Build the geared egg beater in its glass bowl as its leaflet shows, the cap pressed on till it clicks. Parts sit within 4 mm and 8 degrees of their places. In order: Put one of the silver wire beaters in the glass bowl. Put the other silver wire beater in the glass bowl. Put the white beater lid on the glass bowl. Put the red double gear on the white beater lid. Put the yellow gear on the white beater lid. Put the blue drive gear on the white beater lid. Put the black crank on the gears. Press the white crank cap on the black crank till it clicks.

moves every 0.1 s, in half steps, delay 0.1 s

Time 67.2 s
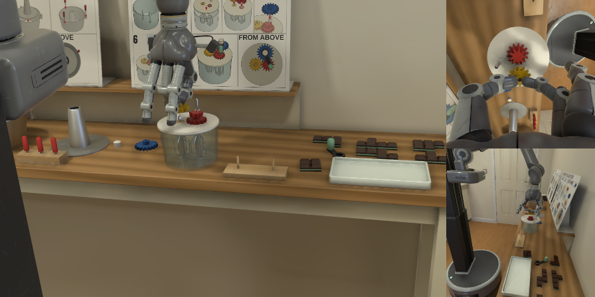C522 R468595558497600497462497408007t500482658i530595676m500513661r470595676e408459522

R497512500
R499512501
R499510501
R500508500
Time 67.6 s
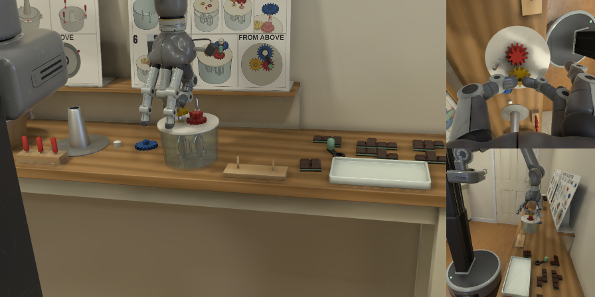C522 R467598558499600496459496409007t500482658i530595676m500513661r470595676e407461523

R500508500500496500500
R500508500500492500500
R501506499
R500508500
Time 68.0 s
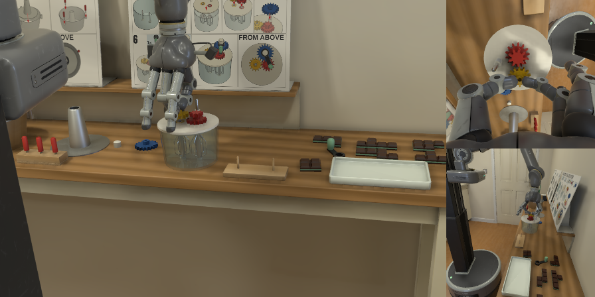C522 R467600558499600496462496407007t500482658i530595676m500513661r470595676e407462523

R500510500
R501512499
R501508499
hold
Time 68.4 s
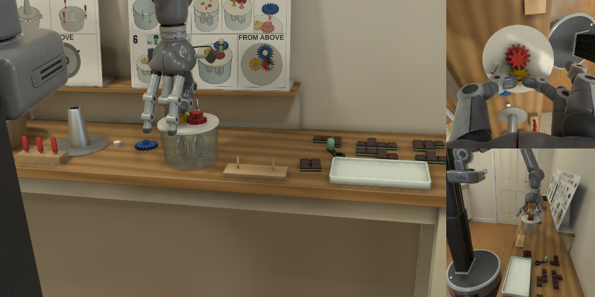C522 R467602558499600496462496407007t500482658i530595676m500513661r470595676e408464524

hold
Rt500508496m500488493r500499501
Rt500503498m500495497r500500501
Rt500499500m500501500r500500499
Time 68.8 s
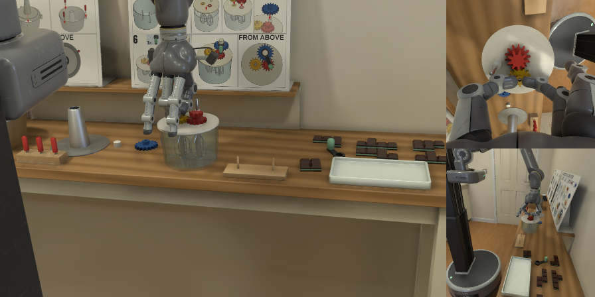C522 R467602558499600496462496407007t500482658i530595676m500513661r470595676e408464524

Rt500498500m500502500r500500499
Rt500496500m500504500
Rt500493500i500507497m500508500r500508497
Rt500496500i500516492r500514493
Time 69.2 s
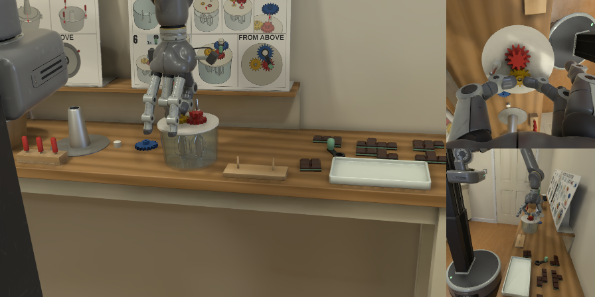C522 R467602558499600496462496407012t500480658i530595676m500515661r470595675e408464524

Ri500517491r500521488
Ri500516490
Ri500514490r500513491
Ri500511491r500510493
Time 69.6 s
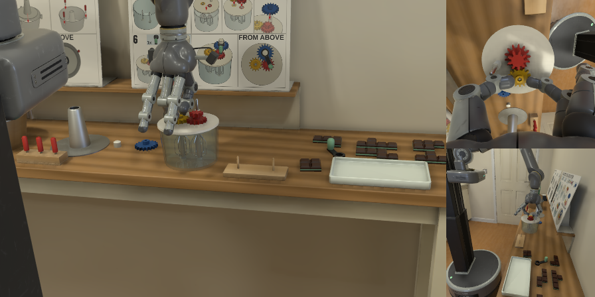C522 R467602558499600496462496407021t500477658i530614665m500521661r470616664e408464524

Ri500507493r500507494
Ri500504496
Rr500501499
hold
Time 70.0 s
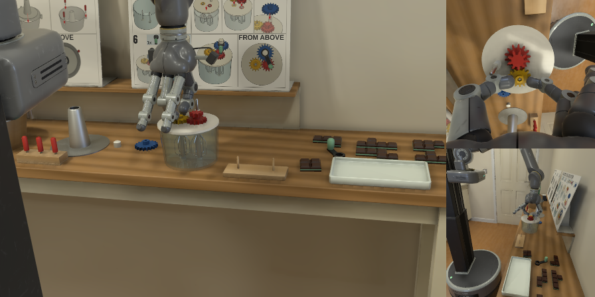C522 R467602558499600496462496407021t500477658i530624657m500521661r470620661e408464524

R500498500t500498500m500502500r500503497
R499476501t500497500m500504500r500504496
R497450503r500504496
R481458518500512500500
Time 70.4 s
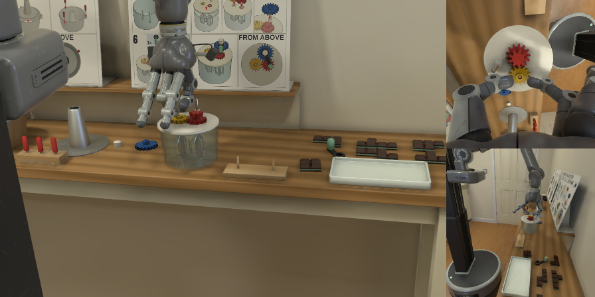C522 R467598558499600496462496407025t500475658i530624657m500523661r470621661e407462523

R461486537500528500500
R445516555499540501500
R438536565500546500500
R436546563500546500500
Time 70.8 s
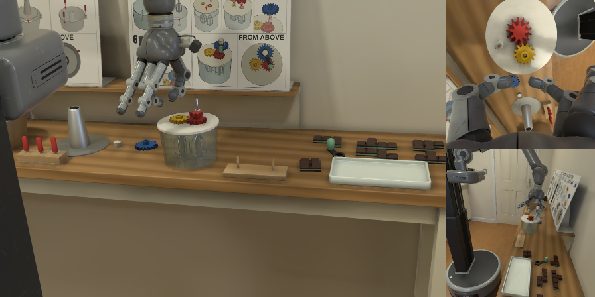C522 R458597567498600496442496419028t500474658i530624657m500525661r470621660e402462523

R436546563500546500500
R442552558501542499500
R449560551503536500500
R469562532503522500500
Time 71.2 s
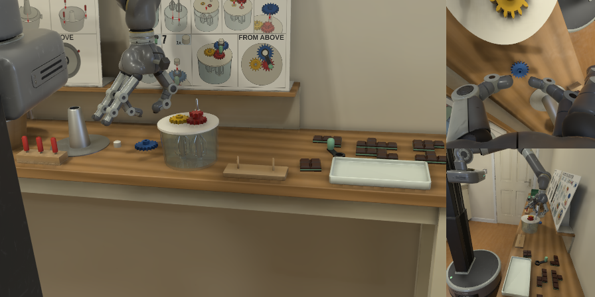C522 R443610582497600497416496446028t500474658i530624657m500525661r470621660e394478528

R488558511
R500538500
R501512499501500501500
hold
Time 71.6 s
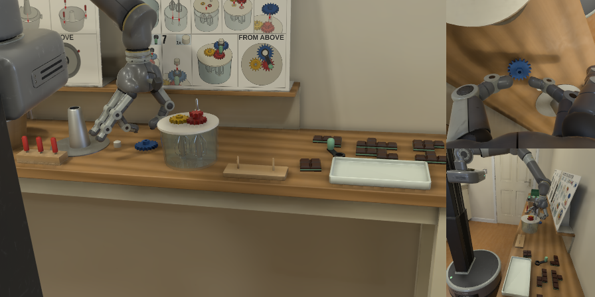C522 R442619584497600498414496448028t500474658i530624657m500525661r470621660e394484530

hold
R501516499501500499500
R501532499
R501536499
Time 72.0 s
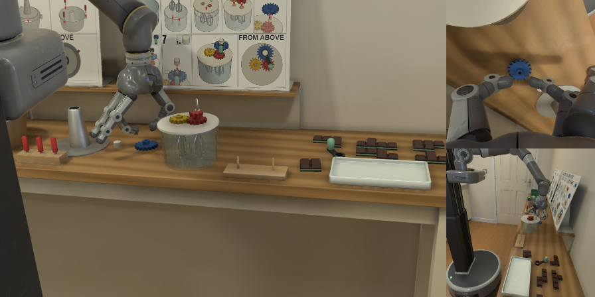C522 R442621583497600498414497449028t500474658i530624657m500525661r470621660e394485530

R500530500
R499522499
R500514500
R500506500
